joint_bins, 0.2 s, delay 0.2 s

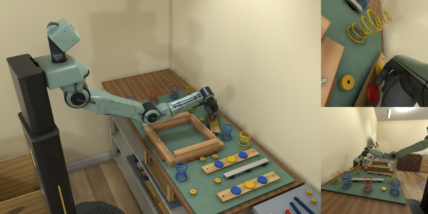R joints 14 56 49 26 -74 -75, 878 -119 31, 27 -25 -93, 60 80 -3, 26, tips 22 23 130, 23 82 130, 8 53 90, -13 49 79. Torso joints 505. Camera -312 -1288 1112, 48 71 -52, 83 -56 -1

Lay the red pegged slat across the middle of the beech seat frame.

128 128 136 127 121 132 19 128 131 127 129 125 127 128 128 126 128 128 127 128
